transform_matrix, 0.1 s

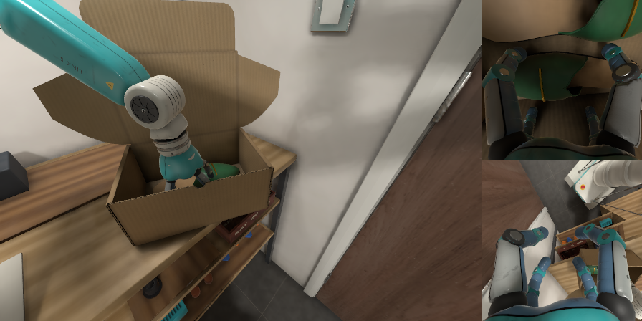R 349 -156 1124, 0 0 -100, 0 100 0, 52, tips 0 -33 123, 33 0 123, 0 33 123, -33 0 123. L 372 251 849, 5 -10 -99, 100 -4 5, 123, tips 0 70 122, 65 0 123, 0 -66 123, -64 0 123. Base. Head 24 36. Camera 156 36 1151, 74 33 -59, 41 -91 0
right matrix: -1.000 0.002 -0.002 0.349 0.002 1.000 0.000 -0.156 0.002 0.000 -1.000 1.124; gripper: 0.052; thumb: 0.000 -0.033 0.123; index: 0.033 0.000 0.123; middle: 0.000 0.033 0.123; ring: -0.033 0.000 0.123
left matrix: 0.043 0.998 0.048 0.372 0.995 -0.038 -0.097 0.251 -0.095 0.052 -0.994 0.849; gripper: 0.123; thumb: 0.000 0.070 0.122; index: 0.065 0.000 0.123; middle: 0.000 -0.066 0.123; ring: -0.064 0.000 0.123
base: 0.000 0.000 0.000
head: 0.418 0.628

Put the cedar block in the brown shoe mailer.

right matrix: -1.000 0.002 -0.001 0.348 0.002 1.000 0.001 -0.156 0.001 0.001 -1.000 1.125
left matrix: 0.042 0.998 0.046 0.374 0.995 -0.038 -0.097 0.253 -0.095 0.050 -0.994 0.883; gripper: 0.118; thumb: 0.000 0.065 0.123; middle: 0.000 -0.066 0.122
